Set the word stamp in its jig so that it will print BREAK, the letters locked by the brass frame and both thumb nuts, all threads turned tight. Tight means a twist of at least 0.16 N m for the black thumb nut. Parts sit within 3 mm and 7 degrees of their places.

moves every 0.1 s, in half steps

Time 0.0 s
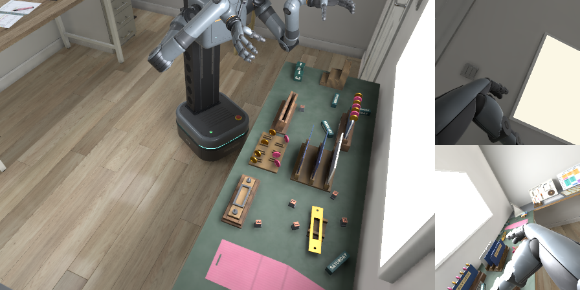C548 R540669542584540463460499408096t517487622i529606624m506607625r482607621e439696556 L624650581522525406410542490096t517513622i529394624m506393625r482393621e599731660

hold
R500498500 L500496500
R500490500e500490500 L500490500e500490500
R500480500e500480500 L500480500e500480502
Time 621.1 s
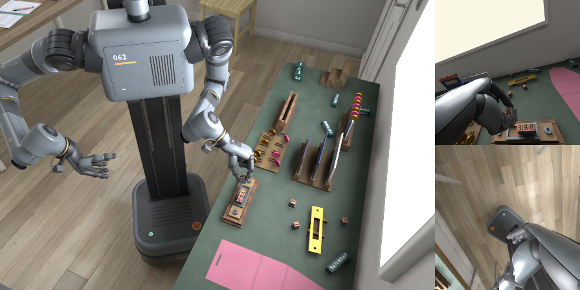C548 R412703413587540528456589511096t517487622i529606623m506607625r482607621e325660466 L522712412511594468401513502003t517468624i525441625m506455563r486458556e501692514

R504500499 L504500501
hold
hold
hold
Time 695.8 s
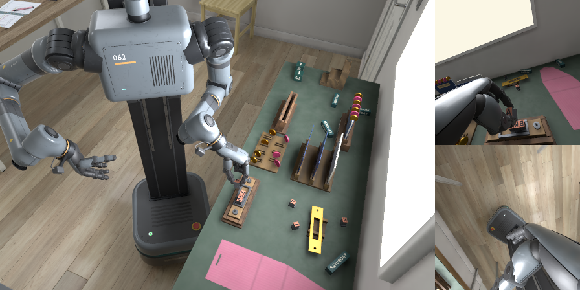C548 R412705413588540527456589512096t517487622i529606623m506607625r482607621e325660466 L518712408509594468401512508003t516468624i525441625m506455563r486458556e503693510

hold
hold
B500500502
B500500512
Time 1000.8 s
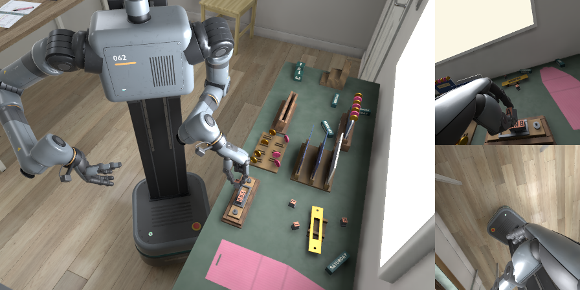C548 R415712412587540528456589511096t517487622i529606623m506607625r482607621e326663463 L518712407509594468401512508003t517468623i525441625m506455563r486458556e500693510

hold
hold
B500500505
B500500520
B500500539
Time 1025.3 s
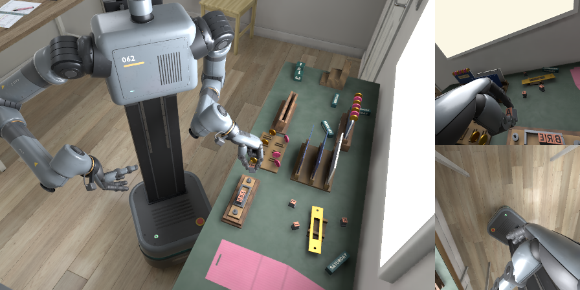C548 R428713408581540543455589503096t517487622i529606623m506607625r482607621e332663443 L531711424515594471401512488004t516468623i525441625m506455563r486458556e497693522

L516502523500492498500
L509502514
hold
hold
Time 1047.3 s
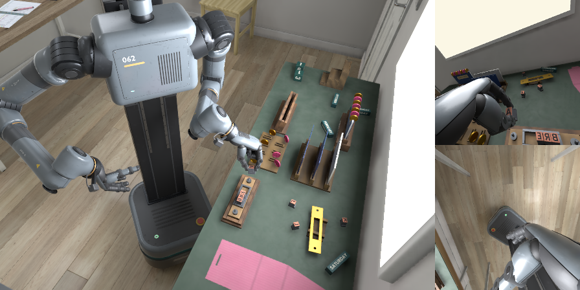C548 R429713408581540543455589503096t517487622i529606623m506607625r482607621e333664441 L530712422515594470401512490003t517468623i525440625m506455563r486458556e496694520

hold
hold
hold
hold
L507498511500498500500
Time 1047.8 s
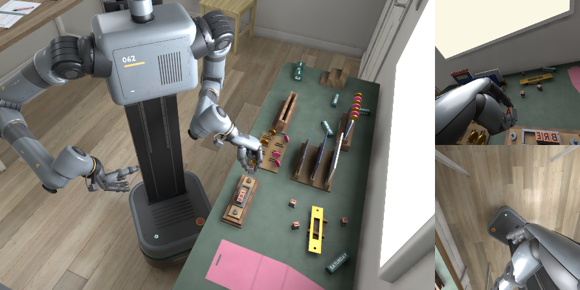C548 R429713408581540543455589503096t517487622i529606623m506607625r482607621e333664442 L530712422515594470401512490003t517468623i525440625m506455563r486458556e496694520

L513496520500494500500
L516500523500492500500
L516504523500492500500
L509502514
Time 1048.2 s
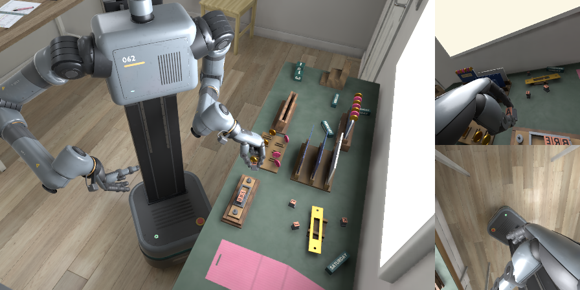C548 R429713408581540543455589503096t517487622i529606623m506607625r482607621e333664442 L533712427516594471402512485003t517468623i525440625m506455563r486458556e495692523

hold
hold
hold
B500500495
B500500480
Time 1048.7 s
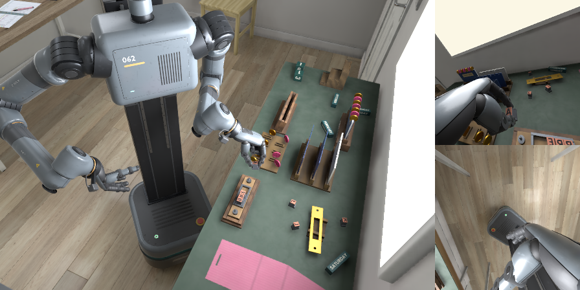C548 R429713408581540543455589503096t517487622i529606623m506607625r482607621e333664442 L534712427516594471402512485003t517468623i525440625m506455563r486458556e495692524

B500500462
R498500500 B500500449
B500500449
R498500500 B500500460
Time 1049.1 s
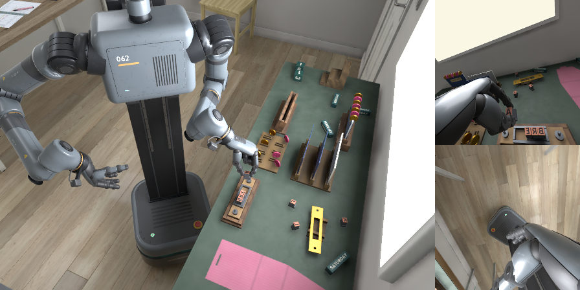C548 R419713410586540532455589509096t517487622i529606623m506607625r482607621e328664457 L525712415512594469401512498003t517468623i525440625m506455563r486458556e500692516

L500500500 B500500479
hold
R504500499 L502500502
hold
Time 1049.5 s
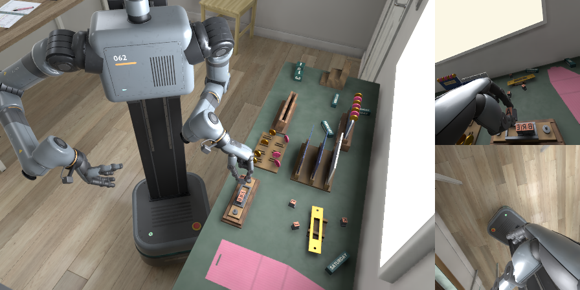C548 R416714411587540528456589511096t517487622i529606623m506607625r482607621e327664461 L522712412511594469401512502003t517468623i525440625m506455563r486458556e501692514

L500500500
hold
hold
L492498492500504500500
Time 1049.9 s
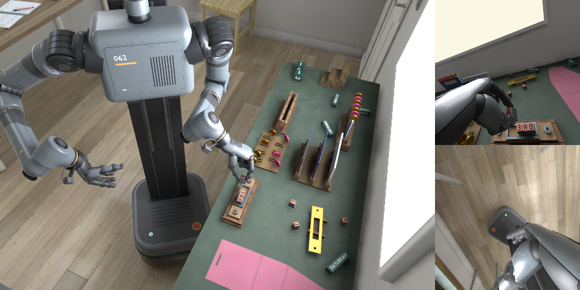C548 R416714411587540529456589511096t517487622i529606623m506607625r482607621e327664461 L522712412511594469401512502003t517468623i525440625m506455563r486458556e501692514

L484496483500506500500
L481500478500508500500
L481502478500508500500
L489502488
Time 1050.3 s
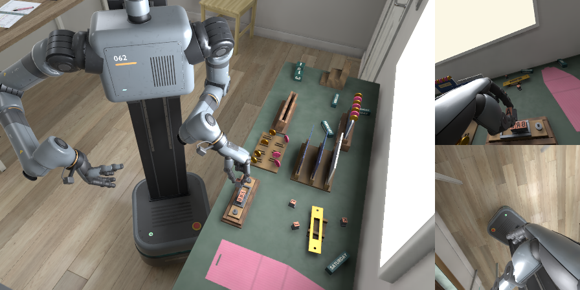C548 R416714411587540529456589511096t517487622i529606623m506607625r482607621e327664461 L518712408509594468401512507003t517468623i525440625m506455563r486458556e501694511

hold
L500500500
hold
B500500501
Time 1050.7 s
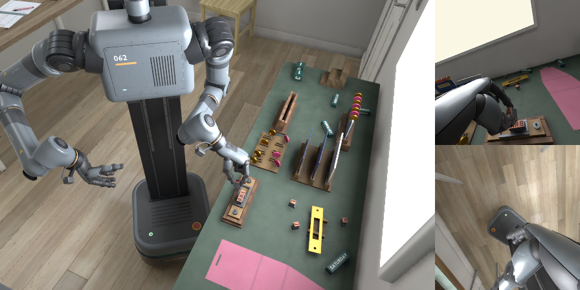C548 R417714411587540529456589511096t517487622i529606623m506607625r482607621e327664461 L518712408509594468401512508003t517468623i525440625m506455563r486458556e500694510

B500500511
B500500529
R502500500 B500500546
L502500502 B500500553
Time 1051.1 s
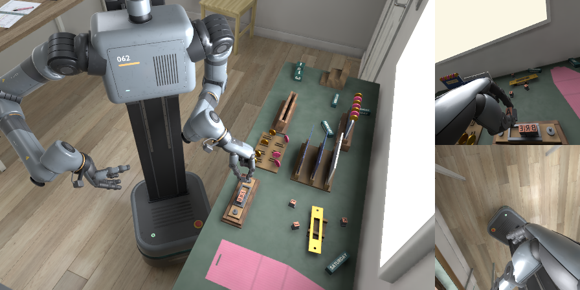C548 R424714409584540537455589507096t517487622i529606623m506607625r482607621e329664453 L525712415512594469401512498003t517468623i525440625m506455563r486458556e498694515

B500500547
B500500533
B500500513
hold
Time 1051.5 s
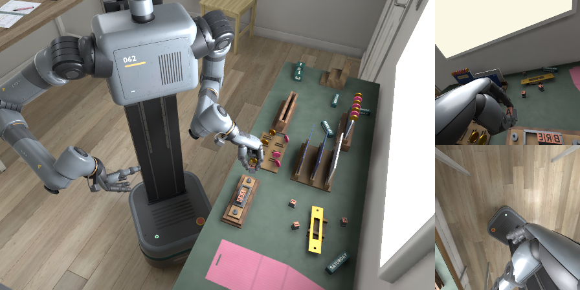C548 R430714408581540544454589503096t517487622i529606623m506607625r482607621e333664441 L531712423515594470401512490003t517468623i525440625m506455563r486458556e495694521

L498500498
hold
R500500500
hold
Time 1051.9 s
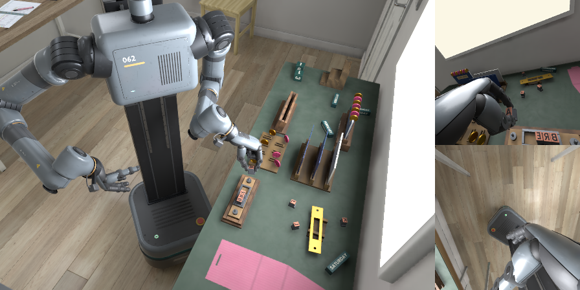C548 R430714408581540543455589503096t517487622i529606623m506607625r482607621e333664441 L530712422515594470401512490003t517468623i525440625m506455563r486458556e495694520

hold
L507498511500498500500
L513496520500494500500
L516498523500492500500
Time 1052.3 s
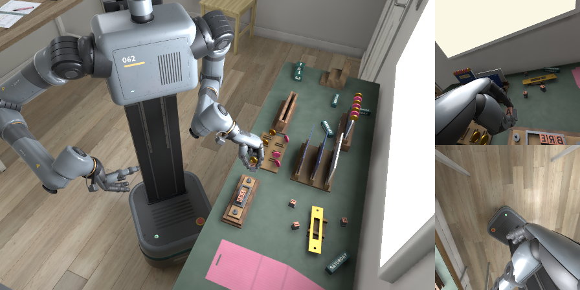C548 R430714408581540543455589503096t517487622i529606623m506607625r482607621e333664441 L532711425515594471402512487003t517468623i525440625m506455563r486458556e495693522

L516502523500492500500
L509504514
hold
hold
hold
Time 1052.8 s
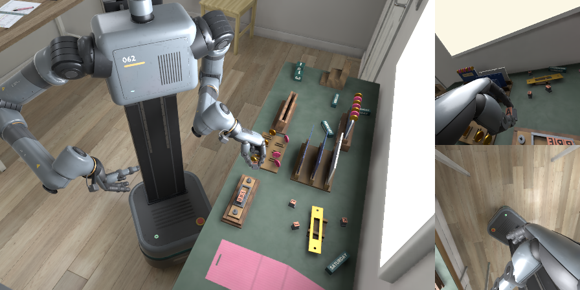C548 R430714408581540543455589503096t517487622i529606623m506607625r482607621e333664441 L534712427516594471402512485003t517468623i525440625m506455563r486458556e494692524

B500500495
B500500480
B500500461
R498500500 L498498498 B500500449
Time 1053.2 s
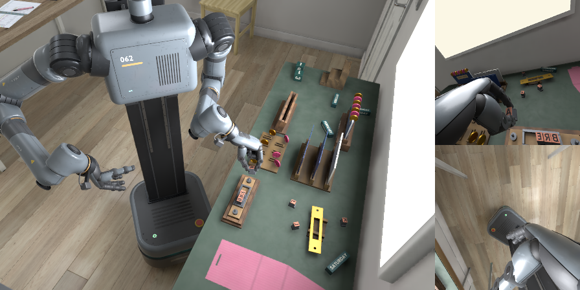C548 R424714409584540537455589506096t517487622i529606623m506607625r482607621e331664447 L529712420514594470401512492003t517468623i525440625m506455563r486458556e496692521

B500500449
R498500500 B500500460
B500500478
hold
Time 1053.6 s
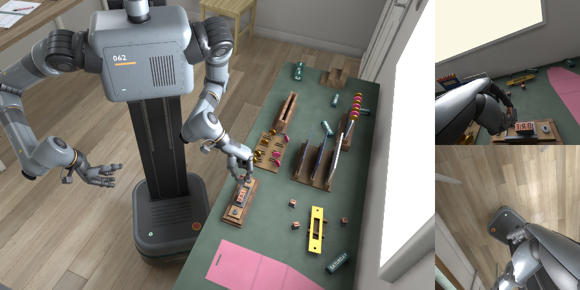C548 R416714411587540528456589511096t517487622i529606623m506607625r482607621e327664462 L521712411511594469401512503003t517468623i525440625m506455563r486458556e500692513

R504500499 L502502502
L502500502
hold
hold
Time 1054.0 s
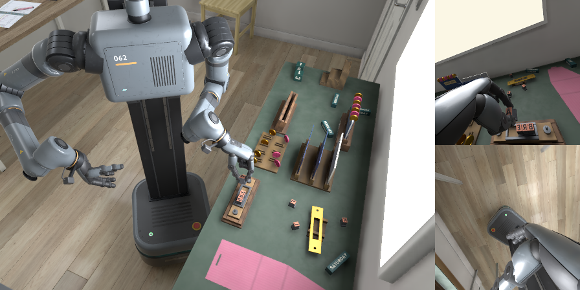C548 R417714411587540529456589511096t517487622i529606623m506607625r482607621e327664461 L522712412511594469401512502003t517468623i525440625m506455563r486458556e500692514

hold
L492498492500504500500e510504490
L484496483502506500500e516508480
L481500480500508500500e512508479
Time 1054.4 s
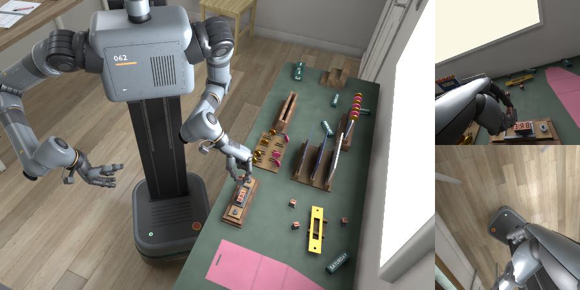C548 R417714411587540529456589511096t517487622i529606623m506607625r482607621e327664461 L520711410510594469401512505003t517468623i525440625m506455563r486458556e502693512

L481504480498508500500e505506487
L489502488e502504491
hold
L500500500
hold
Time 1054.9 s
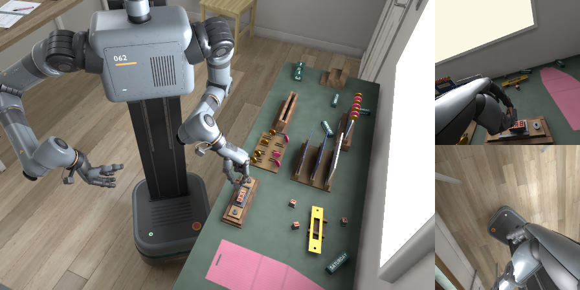C548 R417714411587540529456589511096t517487622i529606623m506607625r482607621e327664461 L518712408509594468401512508003t517468623i525440625m506455563r486458556e503694510

B500500501
B500500511
B500500529
R502500500 B500500546
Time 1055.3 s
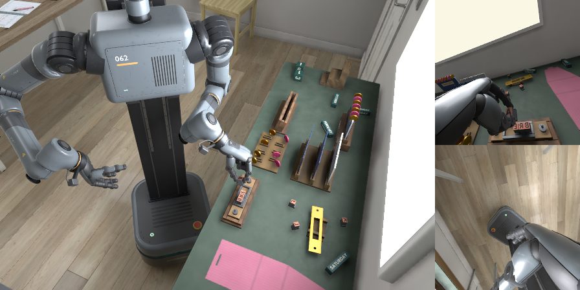C548 R420714410586540533455589508096t517487622i529606623m506607625r482607621e328664457 L522712412511594468401512502003t517468623i525440625m506455563r486458556e502694512

B500500553
B500500547
B500500532
B500500512
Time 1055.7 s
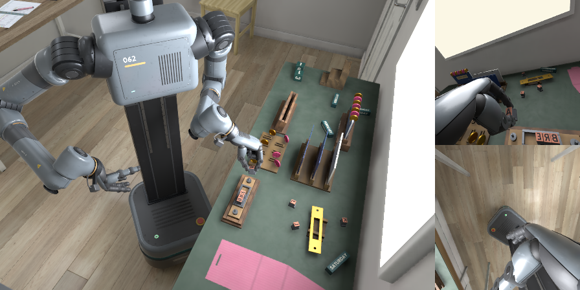C548 R431714408581540544454589503096t517487622i529606623m506607625r482607621e333664441 L531712423515594470401512490003t517468623i525440625m506455563r486458556e497694521

hold
hold
hold
hold
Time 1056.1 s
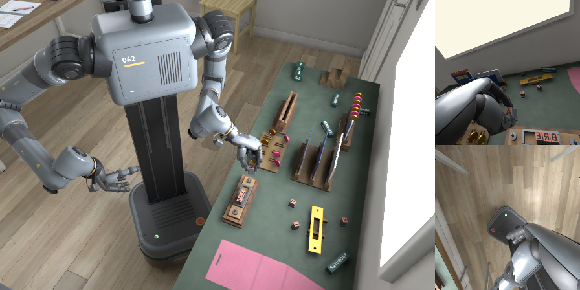C548 R430714408581540543455589503096t517487622i529606623m506607625r482607621e333664441 L530712422515594470401512490003t517468623i525440625m506455563r486458556e497694520

hold
hold
L507498511500496500500
L513496520502494502500
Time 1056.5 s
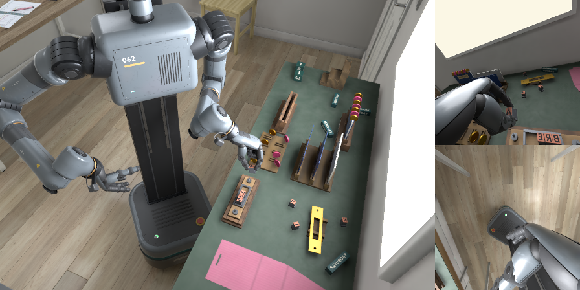C548 R430714408581540543455589503096t517487622i529606623m506607625r482607621e333664441 L531711424515594470401512489003t517468623i525440625m506455563r486458556e497694521

L516498523502494500500
L516502523500492498500
L510502516
hold
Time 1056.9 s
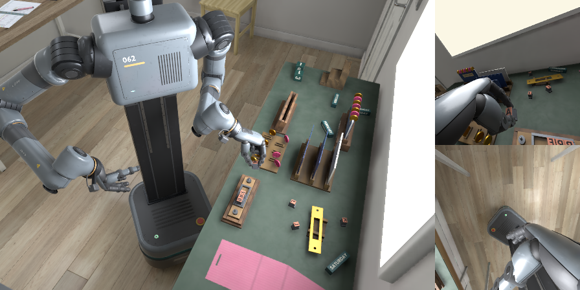C548 R430714408581540543455589503096t517487622i529606623m506607625r482607621e333664441 L534711428516594471402512485003t517468623i525440625m506455563r486458556e496692524

hold
hold
B500500495
B500500480
L500500498 B500500461
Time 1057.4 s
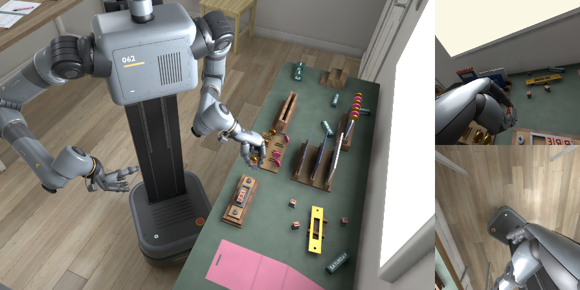C548 R428714408582540542455589504096t517487622i529606623m506607625r482607621e332664443 L533712426516594471402512487003t517468623i525440625m506455563r486458556e497692523

R498500500 L498500498 B500500449
B500500449
R498500500 B500500460
B500500478
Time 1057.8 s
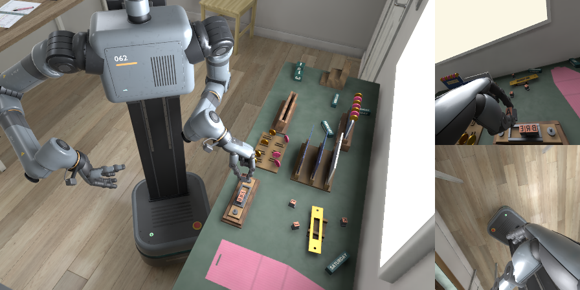C548 R417714411587540529456589511096t517487622i529606623m506607625r482607621e327664460 L522712413512594469401513501003t517468623i525440625m506455563r486458556e502692514

hold
R504500499
hold
hold
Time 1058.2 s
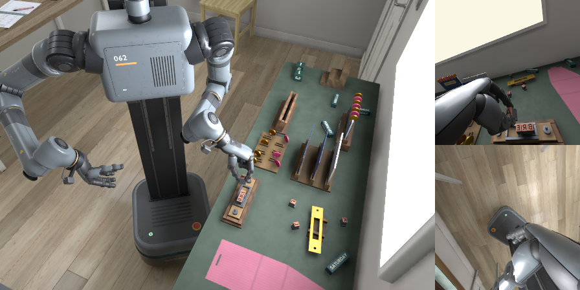C548 R417714411587540528456589511096t517487622i529606623m506607625r482607621e327664461 L522712412511594469401513502003t517468623i525440625m506455563r486458556e502692514

L500500502
hold
hold
L500500498
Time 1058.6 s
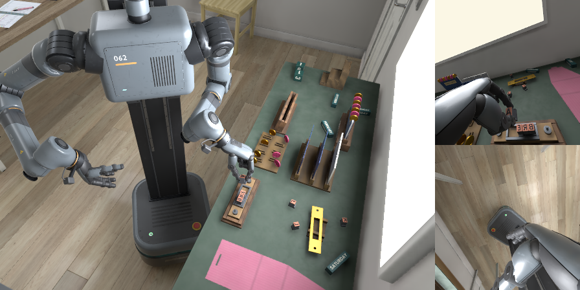C548 R417714411587540529456589511096t517487622i529606623m506607625r482607621e327664461 L522712412511594469401513502003t517468623i525440625m506455563r486458556e502692514

L492498492500504500500
L484496483500506502500
L481500480500508502500
L481502480498508500500
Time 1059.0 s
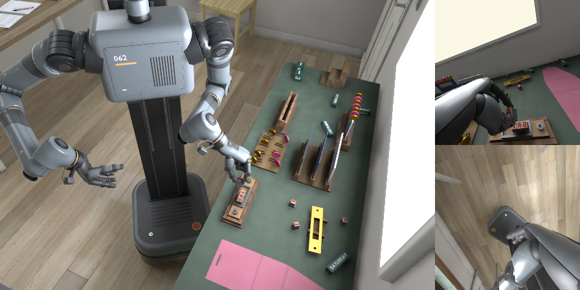C548 R417714411587540529456589511096t517487622i529606623m506607625r482607621e327664461 L519712409509594468401512507003t517468623i525440625m506455563r486458556e502693511

L489502488
hold
L500500500
hold
B500500502
B500500512
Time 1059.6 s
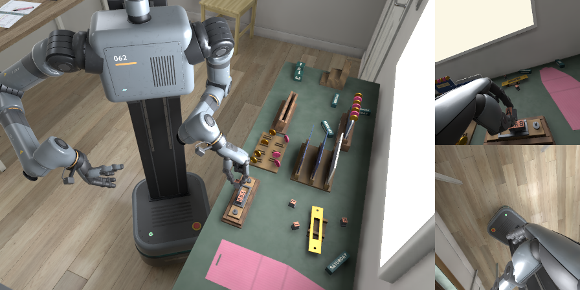C548 R417714411587540529456589511096t517487622i529606623m506607625r482607621e327664461 L518712408509594468401512508003t517468623i525440625m506455563r486458556e502694510

B500500529
R502500500 B500500545
L502500502 B500500552
B500500547
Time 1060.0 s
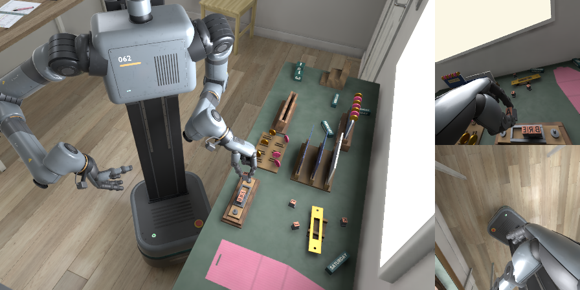C548 R426714409583540539455589506096t517487622i529606623m506607625r482607621e331664448 L526712417513594469401512496003t517468623i525440625m506455563r486458556e499694517

B500500532
hold
L498500498
hold
